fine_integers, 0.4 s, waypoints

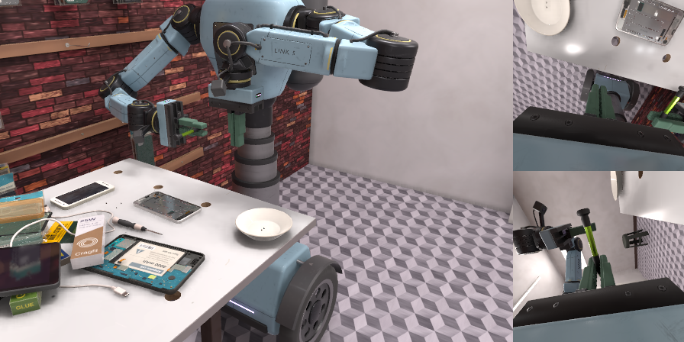R 325 69 119, -5 100 0, -1 0 -100, 8. L 361 211 129, -2 0 -100, 4 -100 0, 2. Camera 1041 752 427, -75 -54 -39, -58 81 0
32476,6931,11868,-15660,-347,457,800,36107,21052,12902,31363,692,-245,179

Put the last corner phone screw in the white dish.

32473,6935,11860,-15661,-349,458,3,42104,29183,10384,31441,699,-105,468
